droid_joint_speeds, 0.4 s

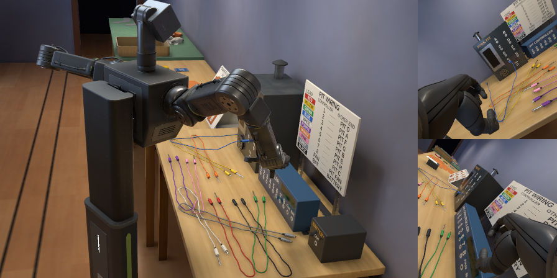R joints 29 127 -82 132 -126 -24 -157, 299 -399 247, 31 14 -94, 85 40 34, 13, tips 14 22 91, 14 58 91, 6 37 62, -9 34 56, -18 33 50. L joints 78 122 -104 124 143 -27 -68, 321 410 244, 24 -24 -94, -85 40 -32, 13, tips 14 -21 91, 14 -58 91, 5 -37 62, -9 -34 56, -18 -33 50. Torso joints 835. Base. Camera -834 -1218 994, 64 65 -42, 73 -68 5

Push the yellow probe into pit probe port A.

[0.00, 0.00, 0.01, 0.01, 0.01, 0.01, 0.00, 0.84, 0.000, 0.000, 0.000, 0.000, 0.000, 0.000, 0.000, 0.000, 0.000, 0.000, 0.000, 0.000, 0.000, 0.000, 0.000, 0.00, -0.31, -0.06, -0.21, 0.09, -0.06, 0.10, 0.83, 0.000, 0.000, 0.000, 0.000, 0.000, 0.000, 0.000, 0.000, 0.000, 0.000, 0.000, 0.000, 0.000, 0.000, 0.000, 0.000, 0.000, 0.000, 0.000]
